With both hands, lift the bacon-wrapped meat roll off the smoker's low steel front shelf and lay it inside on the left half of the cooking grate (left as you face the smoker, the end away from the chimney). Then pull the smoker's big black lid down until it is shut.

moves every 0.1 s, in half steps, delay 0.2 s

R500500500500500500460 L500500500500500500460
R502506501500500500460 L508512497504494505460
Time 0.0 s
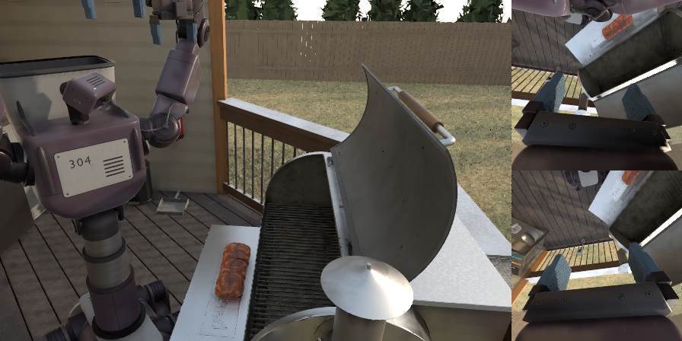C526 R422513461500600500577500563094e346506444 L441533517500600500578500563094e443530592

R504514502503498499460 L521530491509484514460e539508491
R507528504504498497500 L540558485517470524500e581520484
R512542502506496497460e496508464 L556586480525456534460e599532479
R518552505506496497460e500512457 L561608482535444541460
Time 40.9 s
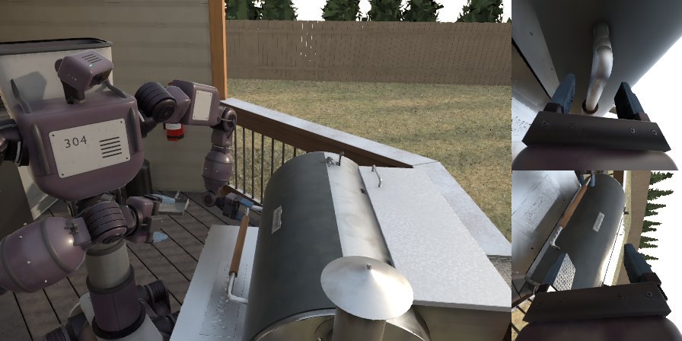C526 R442627441545544578522410538080e342632380 L492709578592517464518402498065e463616612

L417474533
L429478528e485492512
L444482520e492496507
L472490510
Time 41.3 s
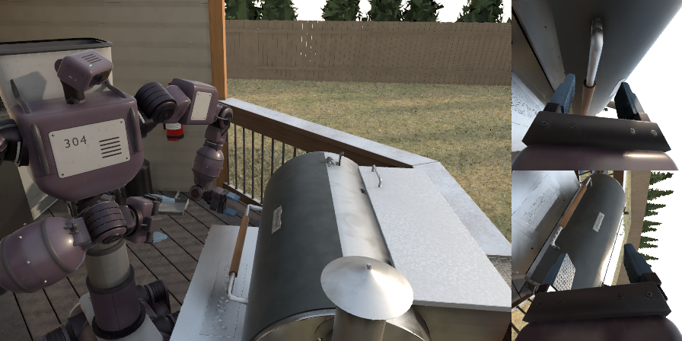C526 R441627440545544578522410538080e342632380 L476704585592518464518402498065e459614615

L488496505
hold
L500500500
hold
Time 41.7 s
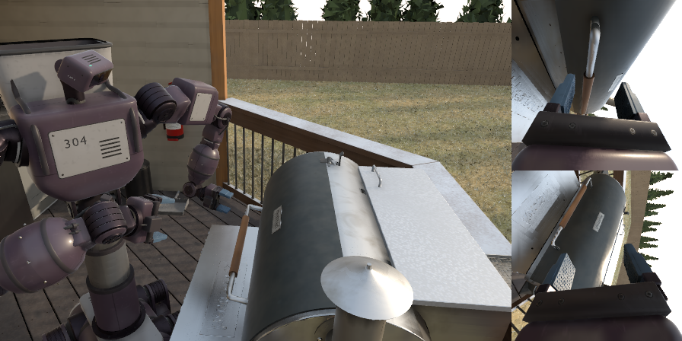C526 R442627440545544578522410538080e342632380 L472703586592517464518402498065e459614616

hold
hold
hold
hold
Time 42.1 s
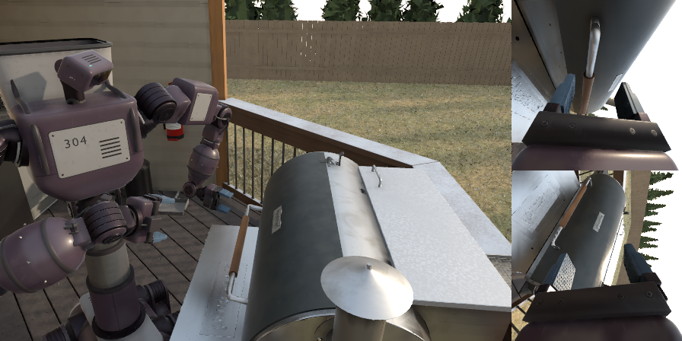C526 R442627440545544578522410538080e342632380 L472703586592517464518402498065e459614616

hold
hold
hold
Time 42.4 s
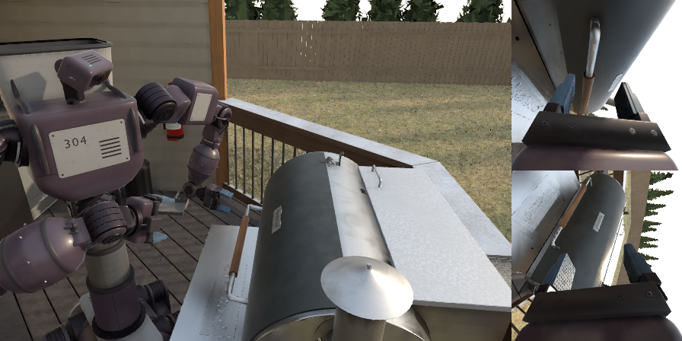C526 R442627440545544578522410538080e342632380 L472703586592517464518402498065e459614616

hold
hold
hold
hold
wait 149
done
